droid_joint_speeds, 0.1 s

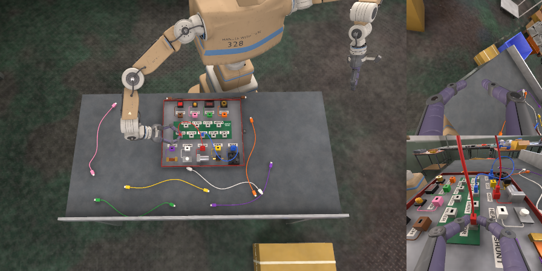R joints 56 71 -87 55 -57 70 97, 334 -436 45, 22 86 -46, 95 -29 -7, 8, tips 0 -14 146, 0 10 145. L joints 135 58 -112 120 -74 -4 -78, 465 350 282, 59 -2 -80, 53 -75 41, 27, tips 0 22 146, 0 -22 146. Torso joints 479. Base. Camera 852 -488 1437, -32 11 -94, 34 94 0

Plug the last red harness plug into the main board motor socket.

[-0.08, 0.08, 0.15, 0.12, -0.04, -0.07, 0.01, 0.85, 0.000, -0.051, 0.001, 0.000, 0.060, 0.010, 0.01, 0.01, 0.00, 0.02, -0.01, 0.00, 0.01, 0.79, 0.000, 0.000, 0.000, 0.000, 0.000, 0.000, 0.001, 0.000, 0.000, 0.00]
